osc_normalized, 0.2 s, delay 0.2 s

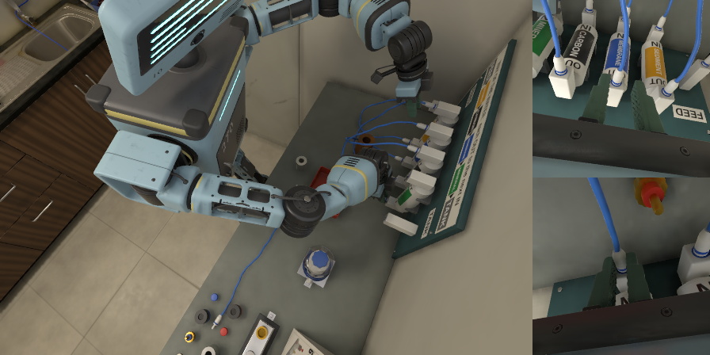R 593 -21 67, 41 -12 -90, 28 96 0, 13. L 599 165 312, 40 -11 -91, 27 96 1, 26. Base. Camera 374 -414 935, -21 40 -89, 96 25 -12

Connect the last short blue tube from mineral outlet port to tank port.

[-0.010, 0.001, 0.029, 0.000, 0.000, 0.000, 0.53, -0.019, -0.008, -0.008, 0.000, 0.000, 0.000, 0.53, -0.002, 0.000, 0.000]
